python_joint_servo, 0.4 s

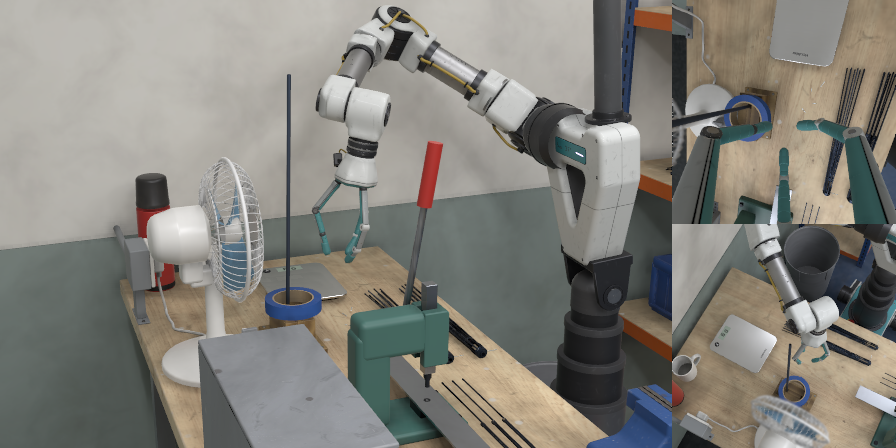R joints -46 146 54 107 -73 67 79, 530 -99 172, 20 -2 -98, -93 30 -20, 43, tips 0 -27 199, 25 14 199, -25 14 199. Torso joints 286. Base. Camera 1033 1628 816, -26 -91 -31, -96 28 -1
arm.servo_j([-0.806, 2.548, 0.951, 1.859, -1.280, 1.174, 1.384])
arm.gripper.move(0.043)
arm.move_thumb(0.000, -0.027, 0.199)
arm.move_index(0.025, 0.014, 0.199)
arm.move_middle(-0.025, 0.014, 0.199)
torso.move(0.286)
base.move(0.000, 0.000, 0.000)

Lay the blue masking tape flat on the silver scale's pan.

arm.servo_j([-0.886, 2.551, 0.971, 1.831, -1.375, 1.103, 1.090])
arm.gripper.move(0.046)
arm.move_thumb(0.000, -0.030, 0.200)
arm.move_index(0.025, 0.015, 0.200)
arm.move_middle(-0.025, 0.015, 0.200)
